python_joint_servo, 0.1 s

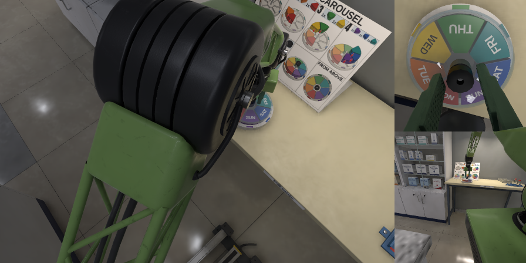R joints -4 47 88 0 45 -14, 954 58 863, 0 0 -100, 31 -95 0, 42. Torso joints 580. Base. Camera 469 -68 1596, 36 26 -90, 53 -84 -3
arm.servo_j([-0.065, 0.819, 1.535, -0.001, 0.783, -0.250])
arm.gripper.move(0.042)
torso.move(0.580)
base.move(0.000, 0.000, 0.000)

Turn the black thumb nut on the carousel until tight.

arm.servo_j([-0.065, 0.820, 1.535, -0.001, 0.783, -0.241])
arm.gripper.move(0.002)
